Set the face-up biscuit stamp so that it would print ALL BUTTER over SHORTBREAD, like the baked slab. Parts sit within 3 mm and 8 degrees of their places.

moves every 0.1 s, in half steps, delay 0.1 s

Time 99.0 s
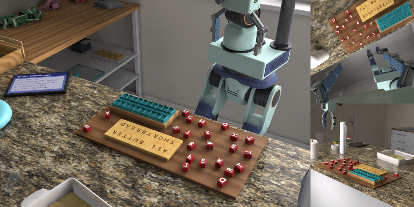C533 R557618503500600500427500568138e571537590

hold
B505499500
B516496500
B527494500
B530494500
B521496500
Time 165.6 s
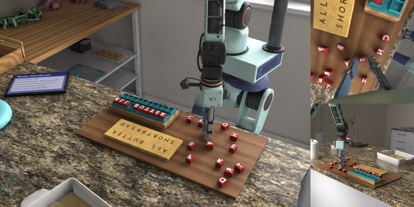C533 R538685488500600500497500600035e545553550

hold
hold
hold
hold
hold
R495490506
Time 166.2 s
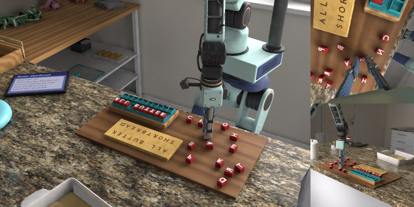C533 R538685488500600500497500600023e545553550

R484474512500504500500
R463454526500508500500
R440436543500512500500
R420434560500518500500
R405444568500522500500
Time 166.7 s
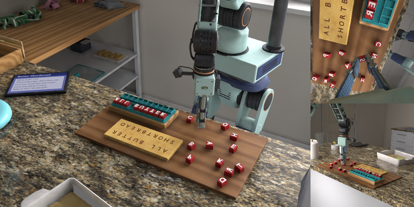C533 R531676494500600500502500600023e545548558

R398466573501522498500
R397486575503522500500
R397498575502522501500
R398502573502522501500
R397500575502522501500
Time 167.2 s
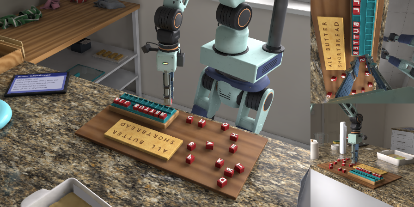C533 R504667514501600500523500597023e543544571

R396500576502522501500e463508524
R397504575502522501500
R401510570502522501500
R415516561502518501500
R432520550499514502500
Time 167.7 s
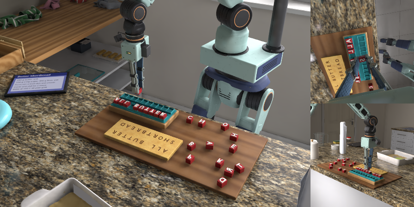C533 R476668534501600500543500590023e532547576

R454520534499510502500
R477516517
R493510505502502501500
hold
hold
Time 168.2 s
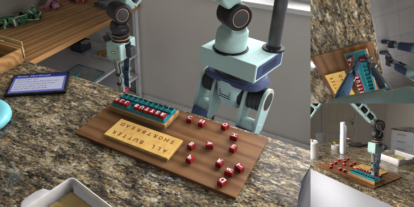C533 R465673542500600500550500587023e526550577

hold
R500512500
R500522500
R500524500
R500520500
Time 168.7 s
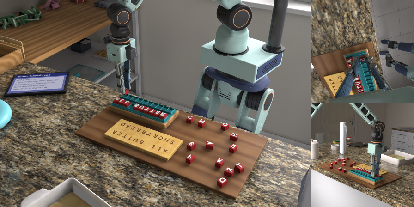C533 R465675542500600500550500587023e525551577

R500518500
R500514500
hold
hold
R501502498500500500511
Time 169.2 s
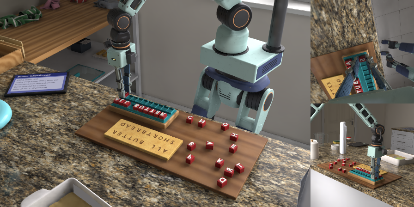C533 R465679542500600500550500587023e523552576

hold
hold
hold
R500498500
R503484500500498500500
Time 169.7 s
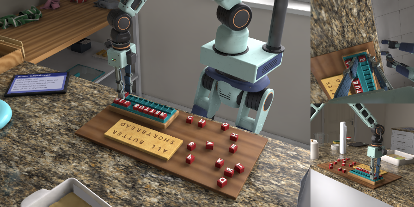C533 R465679542500600500550500587034e523552576

R510470495500496500500
R529464483500486500500
R552466468500476500500
R578478454500464500500
R603492441500452500500
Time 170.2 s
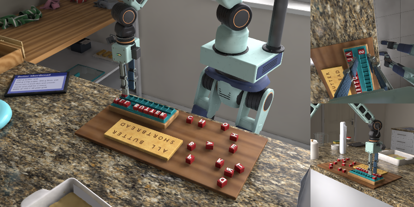C533 R471672538500600500541500591035e529548577

R615500433500446500500e539484495
R616500432501444498500
R616500432501444498500
R615500430498446499500
R617500430498446499500
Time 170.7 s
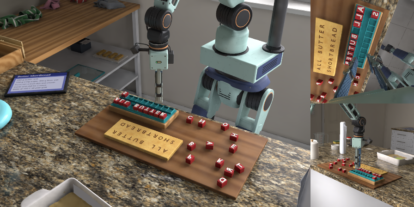C533 R501671521499600501493499600035e540544574

R617498430500446497500
R616500432501444498500
R616502432500444500500
R615508430498446499500
R613518432500446497500e498522448
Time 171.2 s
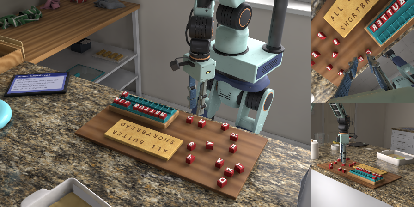C533 R533671502499600501443499582035e547544566

R604530437500450497500e493530441
R589536448498460499500
R564532463498470499500
R538524478498482499500
R515512489498492499500
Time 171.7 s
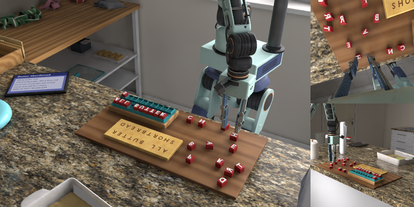C533 R559679486499600501415499552035e548551551

hold
hold
hold
hold
R500512500
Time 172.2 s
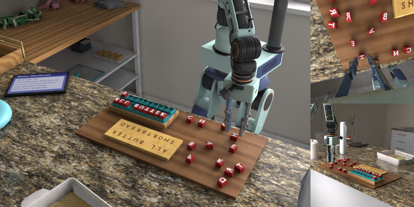C533 R561680485500600500413500549035e548552549

R500524500
R500524500
R498518499
hold
hold
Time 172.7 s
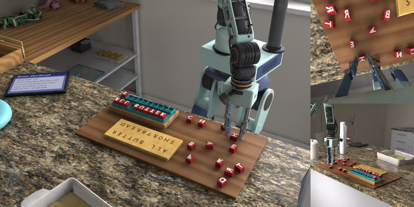C533 R560685485500600500413500549035e547554547

hold
hold
R502500501500500500483
hold
R500500500
hold
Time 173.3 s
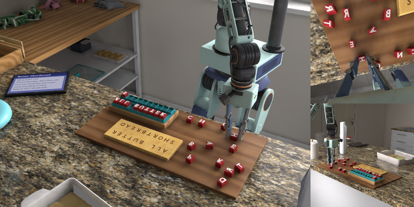C533 R561685485500600500413500549024e547554547

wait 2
R499498502500502500500
R488482508500506500500
R473464516500512500500
R449442530500526500500
R425432543500538500500
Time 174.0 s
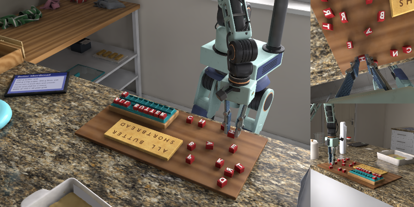C533 R558681486500600500415500553023e547552550

R406438556501546498500
R393454563501552498500
R392478565502554501500
R389494565502556501500
R388500567502556501500
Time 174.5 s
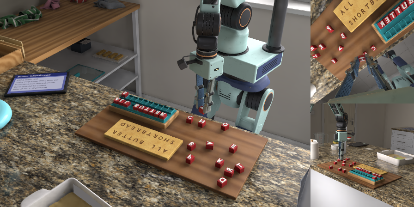C533 R533668502500600499446501584023e548543569

R389500565502556501500e476498527
R391500564502554501500
R389502565502556501500
R388502567500556500500
R391502566499554502500
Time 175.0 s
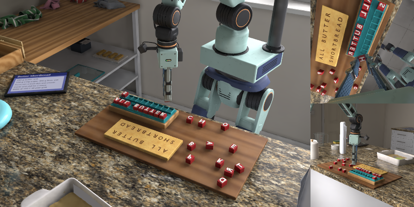C533 R502668520501600500497500600023e542543575

R393504563500552503500
R399510560502550501500
R417518549502542501500
R437522535502532501500
R464520519500518503500
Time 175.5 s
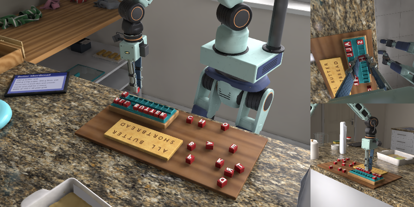C533 R475670536501600500543500590023e531547577

R485514508
R497508503502502501500
hold
R501500498500500500500
hold
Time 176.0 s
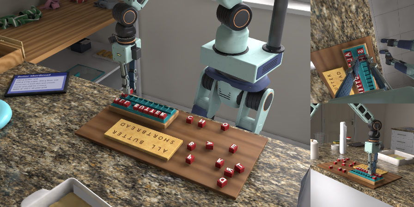C533 R470673539500600500551500586023e528549576

R500500500
R500510500
R500520500
R500524500
R500520500
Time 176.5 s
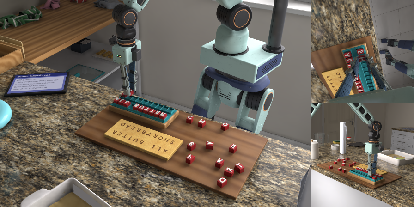C533 R470675539500600500550500586023e527550576

R500516500
R500512500
hold
R500502500
hold
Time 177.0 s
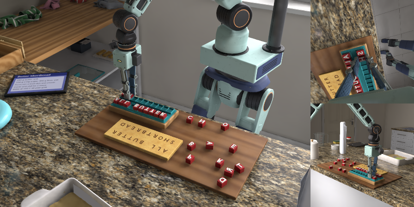C533 R470679539500600500550500586023e525551575

hold
R500502500500498500511
hold
R500500500500500500500
hold
R501492498
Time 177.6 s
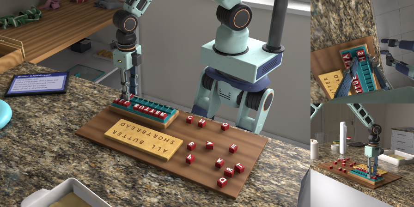C533 R470679539500600500550500587034e525551575

R505478497
R519466490500502500500
R540462482500504500500
R569472470500508500500
R595486456500510500500
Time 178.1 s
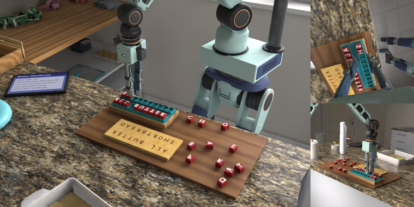C533 R477672536500600500552500585034e531548576

R610496448500512500500
R617500443500512500500e549484493
R620500443500512500500
R618500444500512497500
R621500444500512497500
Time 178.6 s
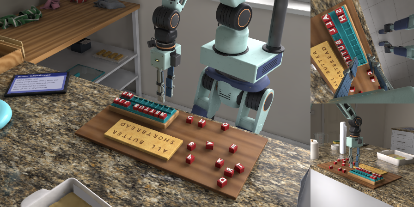C533 R507671521499600500561500579034e545542574

R618500444498514499500
R620504443498514499500
R618514444500512497500
R614526446500512497500
R600534453498510499500
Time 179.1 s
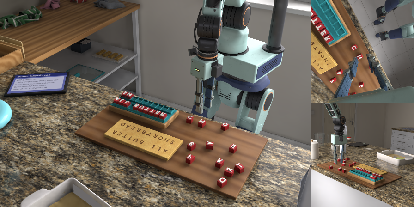C533 R540673506500600500570500571034e555541568

R577534464498508499500
R551528476498506499500
R525518487
hold
R501500498
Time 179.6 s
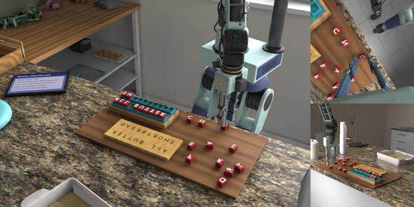C533 R555681499500600500574500567034e559545557

hold
hold
R499512502
R500522503
R500522503
R499516502e489508488
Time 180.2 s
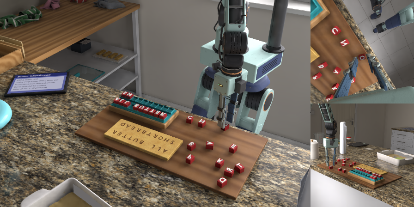C533 R555683499500600500574500567034e559546556

R500510500
hold
R500500500
hold
hold
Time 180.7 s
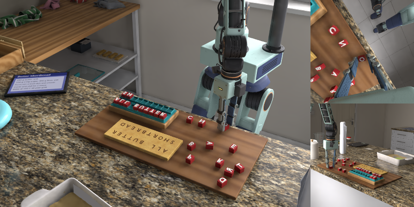C533 R555685499500600500574500567034e557547554

hold
R501500498500500500483
hold
R500500500
hold
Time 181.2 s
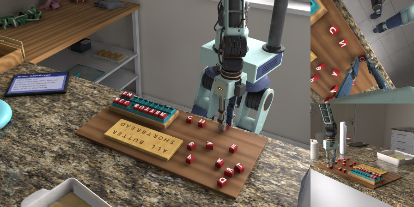C533 R555685499500600500574500567024e557547554

hold
hold
R499490502
R496474502
R481454510500498500500
R457434518500496500500
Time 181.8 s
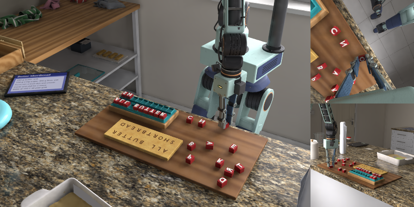C533 R555683499500600500574500567023e558545556

R428432533501494498500
R405446544503490500500
R387468550502488501500
R380486554502486501500
R375498558502486501500
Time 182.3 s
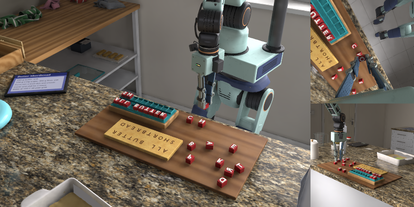C533 R534668509500600500569500573023e556540571

R379502556502486501500
R379500556502486501500
R376500556500486503500
R378504557499486502500
R383510554500488500500
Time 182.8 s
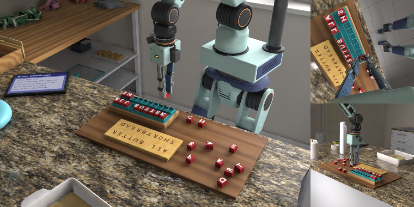C533 R501667524500600500559500581023e546541575

R398516546502488501500e442522505
R421520535500490503500e451522505
R449520524500494503500e466516502
R474516512
R492510503
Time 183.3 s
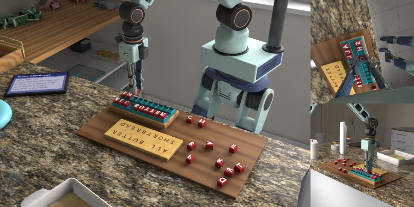C533 R476672536501600500551500586023e532547576

R498504499
hold
hold
hold
R500510500
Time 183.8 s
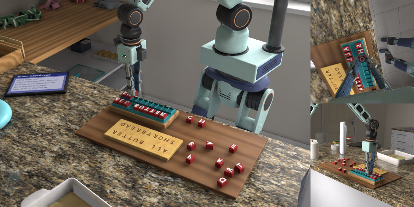C533 R475673536500600500550500586023e531548576

R499520502
R499524502
R500520500
R500516500
R502514501
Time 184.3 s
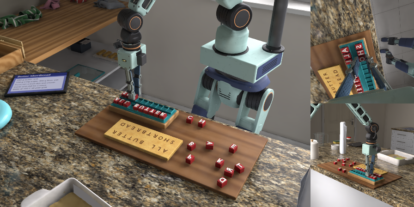C533 R475678536500600500550500586023e528549574

hold
hold
R500502500500500500511
hold
hold
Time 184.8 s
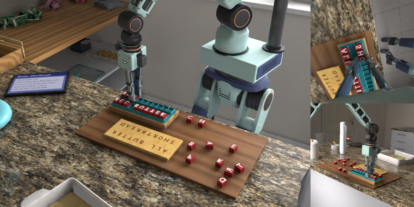C533 R475679536500600500550500586029e528550574

hold
R500498500
R500490500
R501480498
R503474497
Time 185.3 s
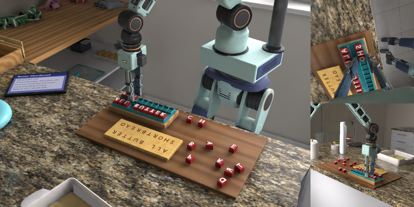C533 R475678536500600500550500586035e528549574

R507476492
R521486476
R538496454
R559498430500502500500
R574498413
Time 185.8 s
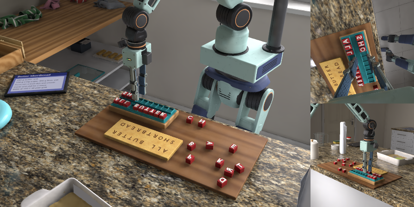C533 R481674529500600500551500586035e532548573

R584500401500502500500
R584500398500504500500
R586500397
R587500398498504499500e518514455
R586500400e517518454
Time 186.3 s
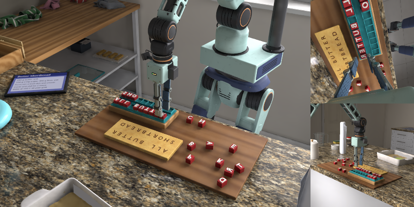C533 R504674502500600500553500585035e540548561

R583500400500502500500e521520449
R586500400500502500500
R586502400498504499500
R584506398
R582514401497502500500
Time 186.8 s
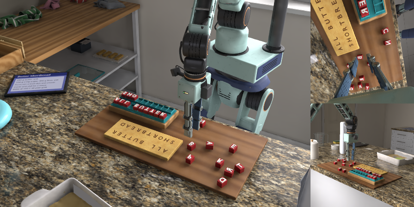C533 R527674474500600501556499583035e546555546

R576522410497502500500
R566526425498502499500
R545522446498502499500
R526518467
R512508486
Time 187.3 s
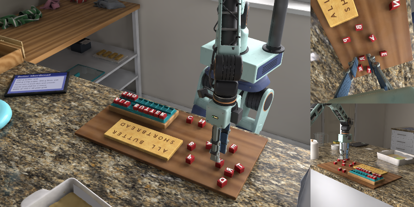C533 R544680454500600501557499582035e553567531

hold
hold
hold
R499512502
R499524502
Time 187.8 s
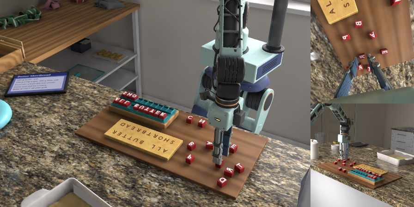C533 R545680453500600500557500582035e553568529

R499524502
R498518499
R500510500
hold
hold
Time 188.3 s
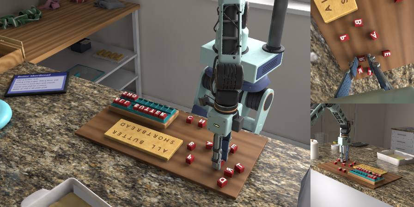C533 R545685453500600500557500582035e553570528

hold
R500500500500500500483
hold
hold
hold
R500496500
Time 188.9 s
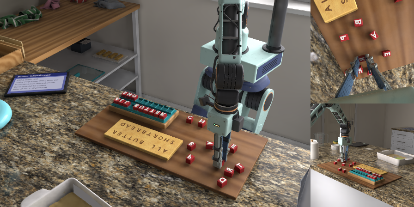C533 R545685453500600500557500582023e553570528

R497482503
R492464509e493482517
R478444526e488464535
R462432546e486450552
R442438572500498500500e480444565
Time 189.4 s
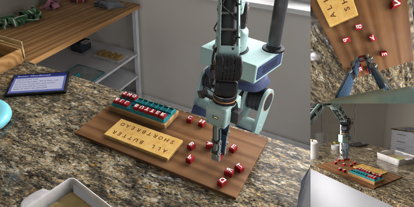C533 R542678456500600500557500582023e552565532

R425456591503496500500
R417476600503496500500
R416492602
R415500606503498500500
R414502603503496500500
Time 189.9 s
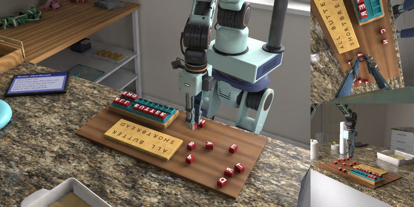C533 R523668480500600499555501583023e547551551

R414502603
R416500605500496500500
R415500606
R415500606502498501500
R417506600503496500500
